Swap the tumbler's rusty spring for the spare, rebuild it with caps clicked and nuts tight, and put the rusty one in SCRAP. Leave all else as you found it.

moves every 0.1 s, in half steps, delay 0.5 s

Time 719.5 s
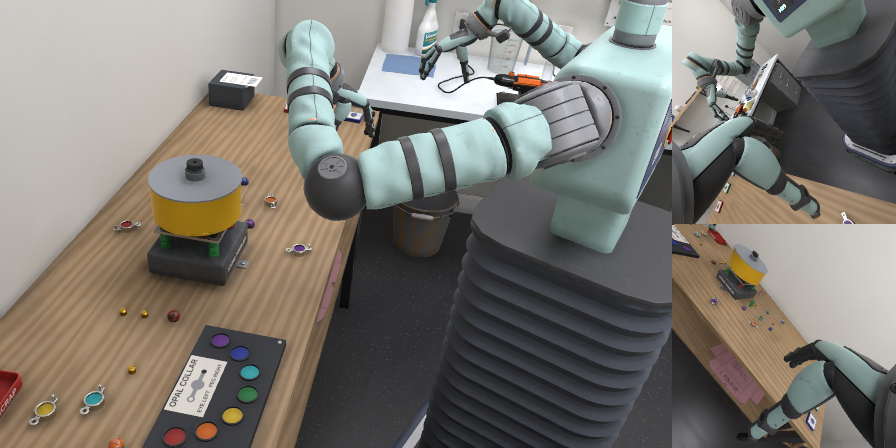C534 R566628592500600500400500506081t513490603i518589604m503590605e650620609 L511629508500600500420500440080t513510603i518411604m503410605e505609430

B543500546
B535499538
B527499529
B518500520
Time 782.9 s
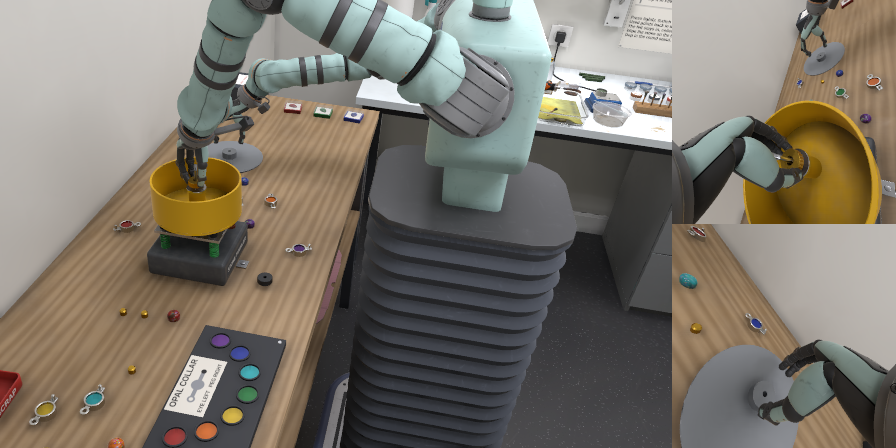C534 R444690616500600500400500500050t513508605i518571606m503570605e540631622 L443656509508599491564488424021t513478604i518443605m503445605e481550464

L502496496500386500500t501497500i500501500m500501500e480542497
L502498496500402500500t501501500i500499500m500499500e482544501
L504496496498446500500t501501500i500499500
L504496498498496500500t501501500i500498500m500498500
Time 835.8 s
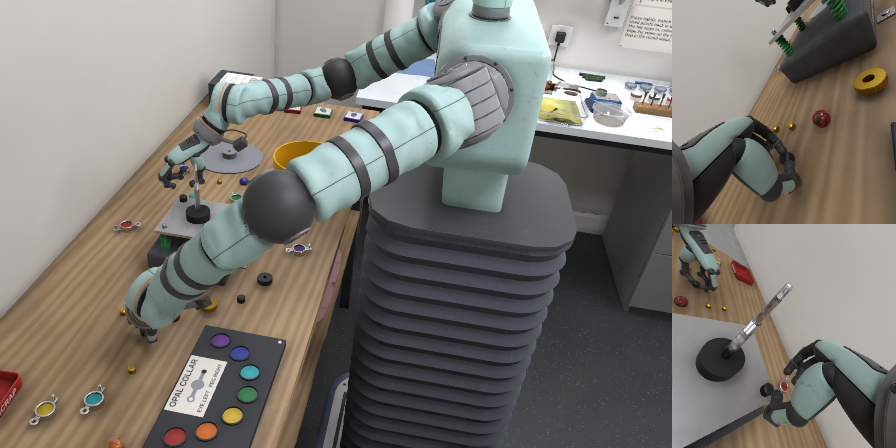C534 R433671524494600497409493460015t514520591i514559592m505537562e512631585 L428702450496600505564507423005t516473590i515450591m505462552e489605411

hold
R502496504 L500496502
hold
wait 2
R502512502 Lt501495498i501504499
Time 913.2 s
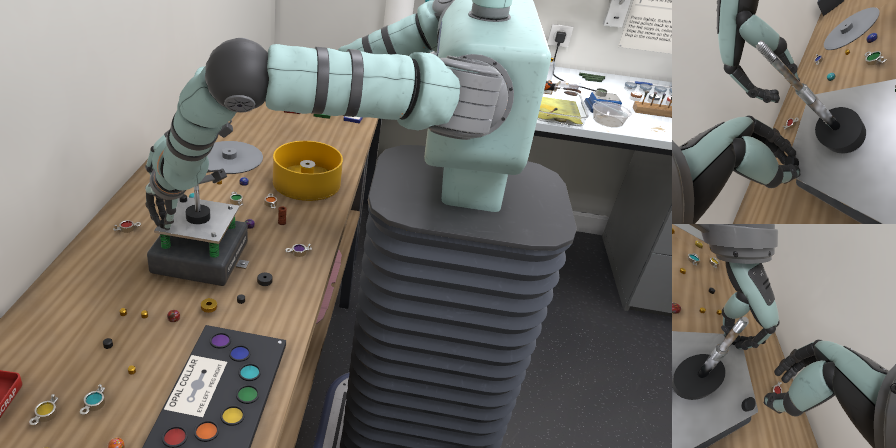C534 R429664522500600500409500460025t513521604i520557605m505558605e507625578 L429675500500600500569500428009t512473604i519452605m505451605e474576444

Lt500501500m500499500
Lt500502500i500498500m500498500
Lt500503500i500497500m500498500
Lt500505500i500494500m500493500
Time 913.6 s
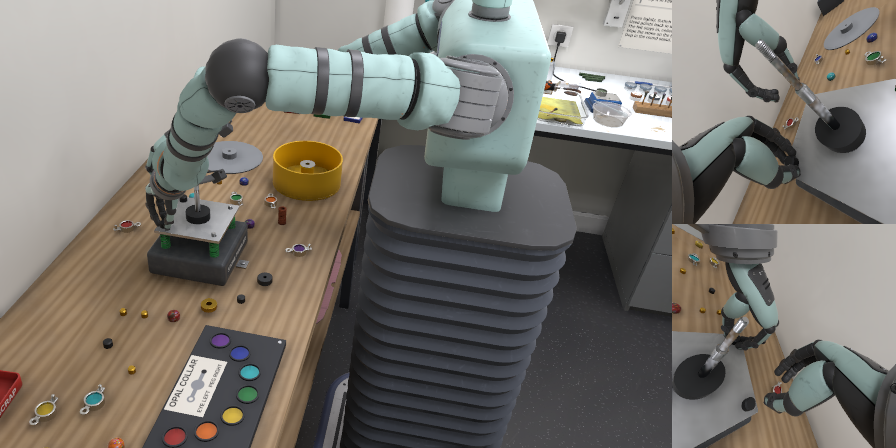C534 R429664522500600500409500460025t513521604i520557605m505558605e507626578 L429675500500600500569500428009t512473604i520451605m505451605e474576444

Lt501503500i500494500
hold
hold
L502494502
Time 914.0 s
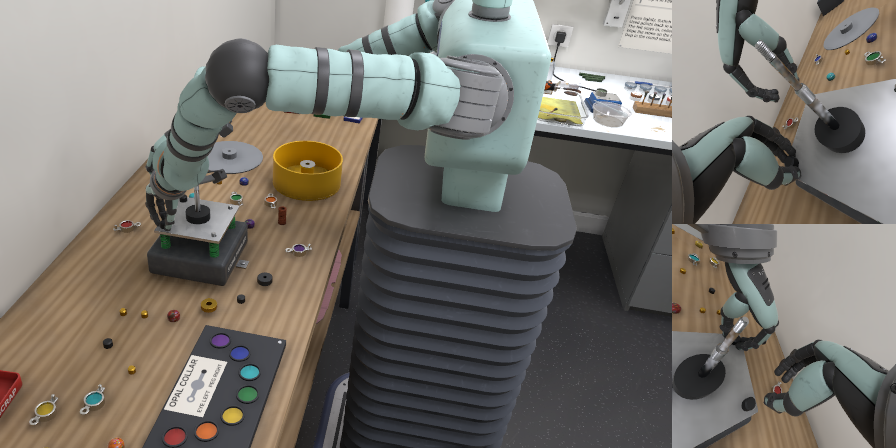C534 R429664522500600500409500460025t513521604i520557605m505558605e507626578 L429675500500600500569500428013t511475605i520450605m505449606e474576444

L502484502
L502476500
L498476506
L491482511
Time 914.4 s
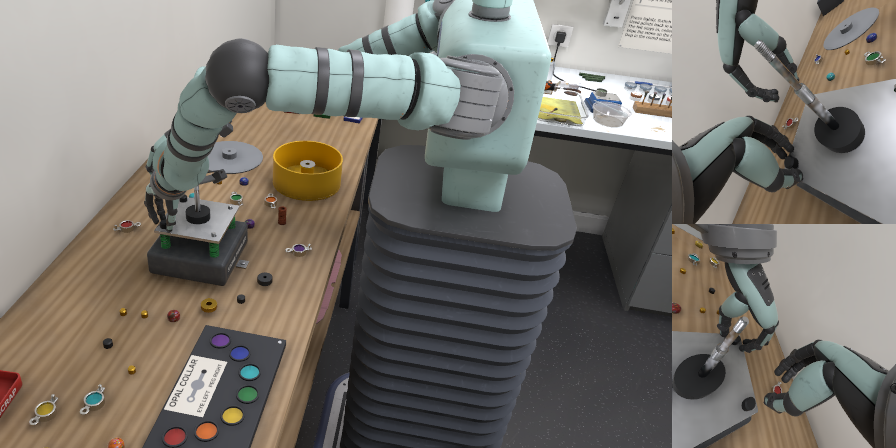C534 R429664522500600500409500460025t513521604i520557605m505558605e507625578 L429675500500600500569500428023t512479605i520443605m505442606e474576444

L485490515
L483496517
L489504509500500500500
L498510504
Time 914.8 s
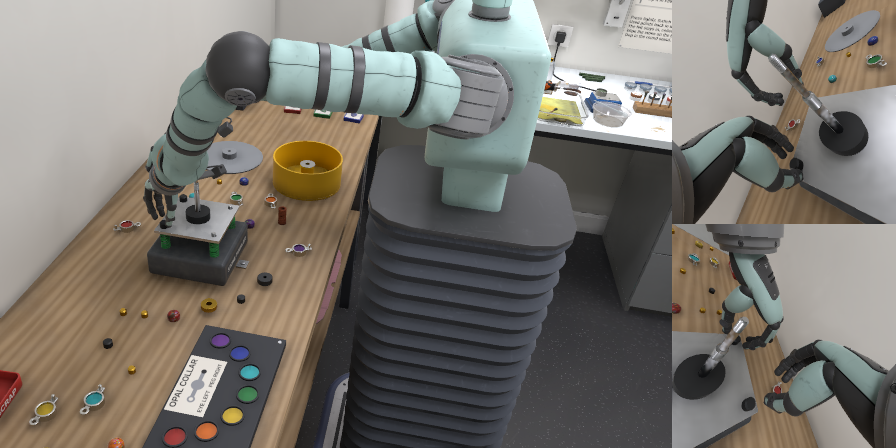C534 R429664522500600500409500460025t513521604i520557605m505558605e507625578 L429672500500600500569500428023t512479604i520443605m505442606e474574444

L504512500
L504514498
L504524498i500499500
L502530498
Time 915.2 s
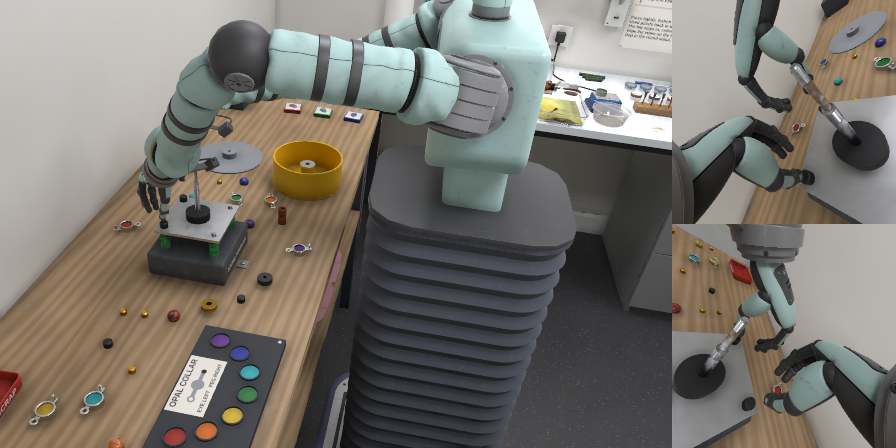C534 R429664522500600500409500460025t513521604i520557605m505558605e507625578 L425671503500600500569500428023t512479604i520443605m505442606e474572450

L502528498t501502501
L502528500t502504502
R494500500 L498528502
L498526502t502505502
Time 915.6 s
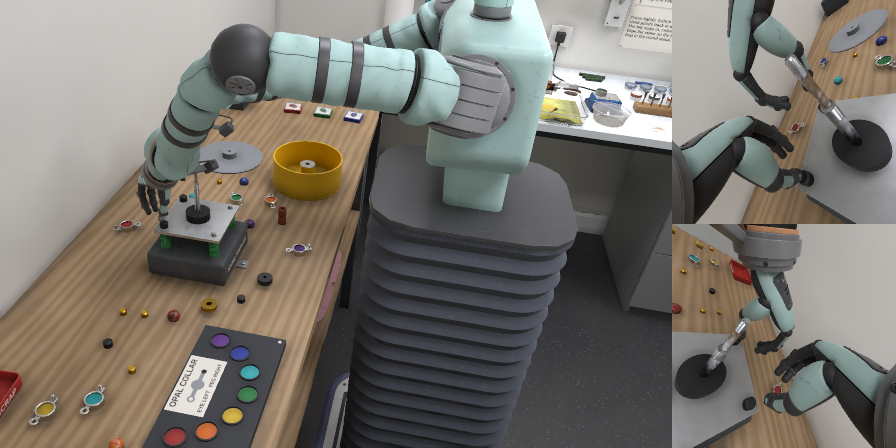C534 R429664522500600500409500460025t513521604i520557605m505558605e507625578 L425672503500600500569500428022t512477604i520443605m505442606e474574451

L500512502t502505502
L502498500t502505502
L502480500
L504464498
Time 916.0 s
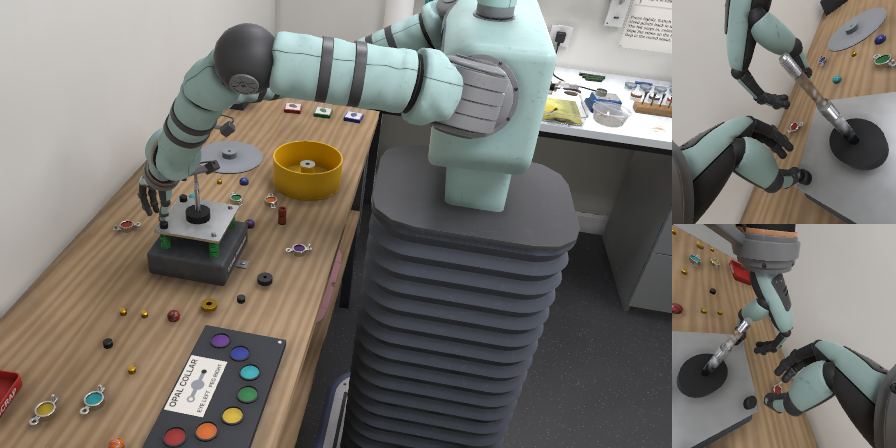C534 R429664522500600500409500460025t513521604i520557605m505558605e507625578 L425673503500600499569499428021t512476603i520442605m505442606e474574452

L506456498t500499500
L508462501t499498499
L506476500
Lt499498499
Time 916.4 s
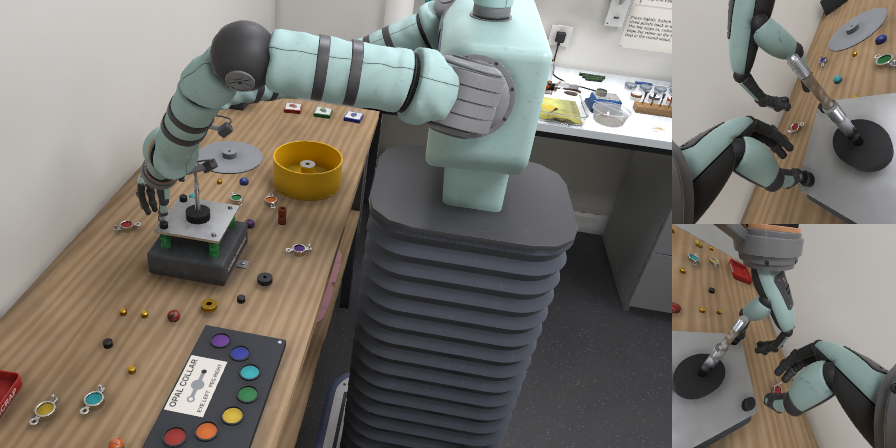C534 R428665522500600500409500460025t513521604i520557605m505558605e507625578 L424672503501600499569499428025t513480605i520442605m505442606e474573453

hold
hold
hold
hold
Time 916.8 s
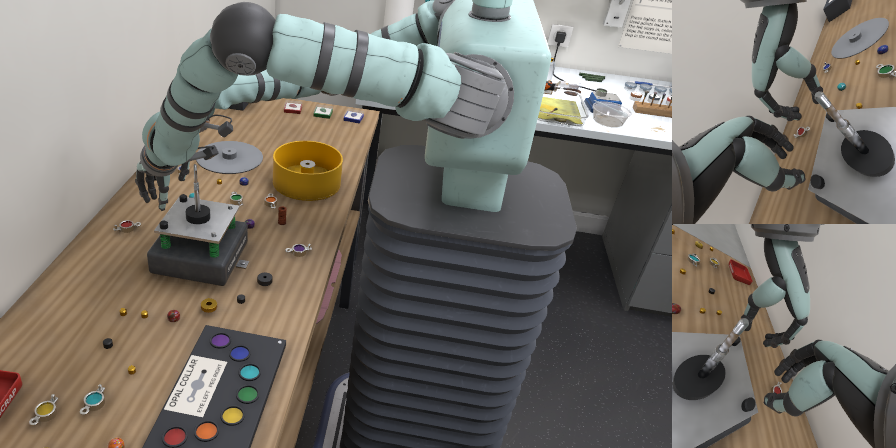C534 R429664522500600500409500460025t513521604i520557605m505558605e507625578 L425665503500600500569500428025t513480605i520442605m505442606e475566451

hold
L504496500
hold
hold
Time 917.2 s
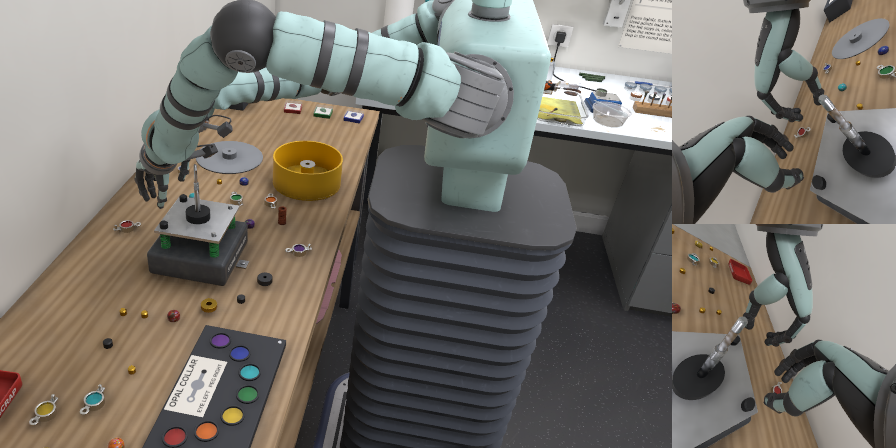C534 R428664522500600500409500460025t513521604i520557605m505558605e507625578 L425664503500600500569500428024t513479604i520442605m505442606e475566451

L499508480500494500500t500502500i500499500m500499499
L495520456500486500500
L491530433500478500500m500499500
L488536417500472500500e500536450
L489540411500470500500e504540446
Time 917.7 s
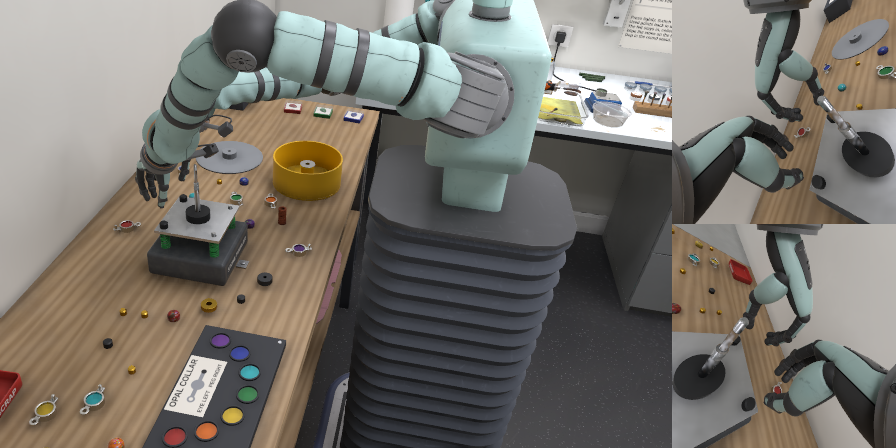C534 R429664522500600500409500460025t513521604i520557605m505558605e507625578 L425664503500600500569500428024t513479604i520442605m505442606e475566451

L487542411500470500500e506548444
L487542409500470500500e508548450
L487542409498468502500e509548457
L487542411498468502500e511546463
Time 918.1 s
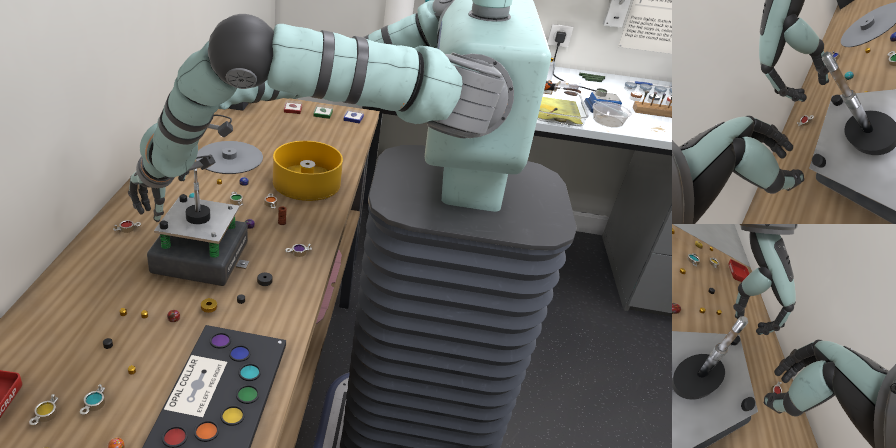C534 R429664522500600500409500460025t513521604i520557605m505558605e507625578 L423669494500600500576500435026t513480604i520441605m505441605e475570443

L487540411500470500500e512544467
L488536419500474500500e510540477
L489530431500476502500e507534486
L494522449498482502500e505528492
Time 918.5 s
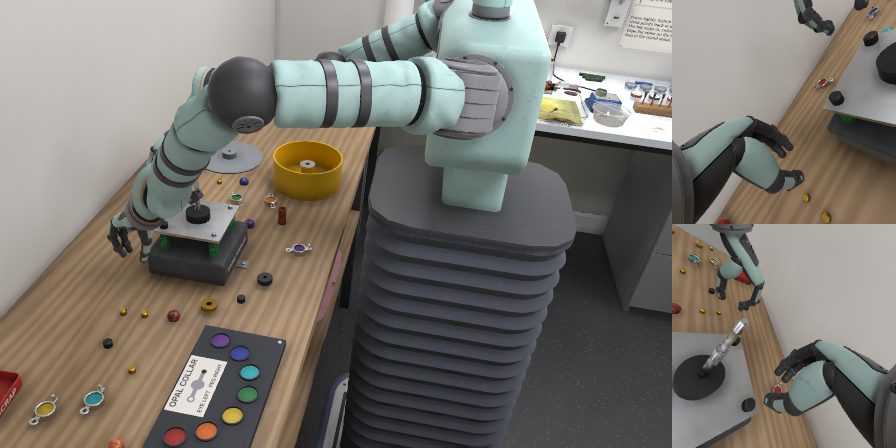C534 R429664522500600500409500460025t513521604i520557605m505558605e507625578 L420679474501600501589500454027t513481604i520441605m505441605e477579431

L496514468498488502500e504520496
L499508480500492500500
L501504488500494500500
L500500494
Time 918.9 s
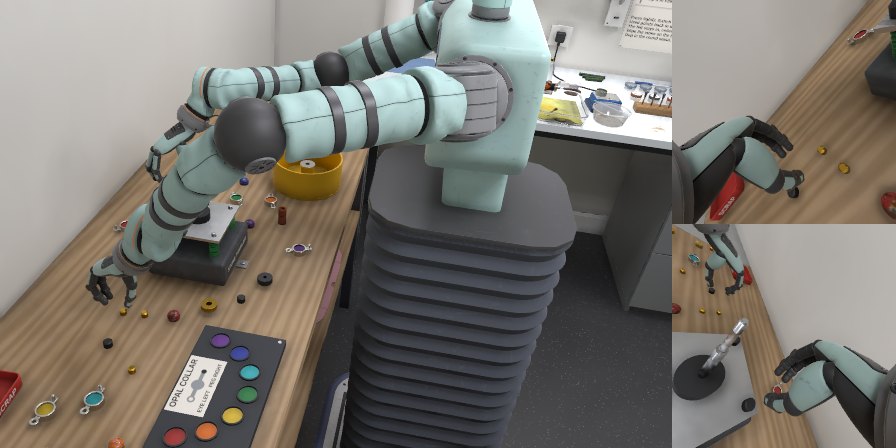C534 R428664522500600500409500460025t513521604i520557605m505558605e507626578 L416688454501600501597499476027t513481604i520441605m505441605e480588423

hold
hold
L504496502
hold
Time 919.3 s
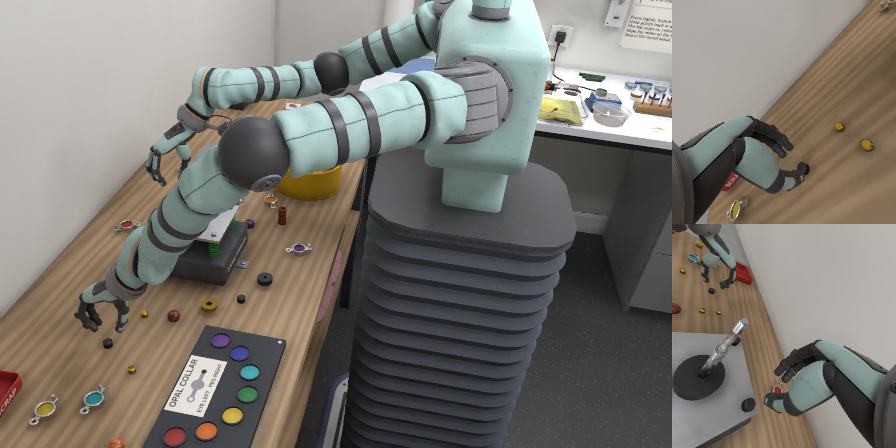C534 R428664522500600500409500460025t513521604i520557605m505558605e507626578 L415693445500600500599500486027t513481604i520441605m505441605e481592421

hold
hold
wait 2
L502496502
hold
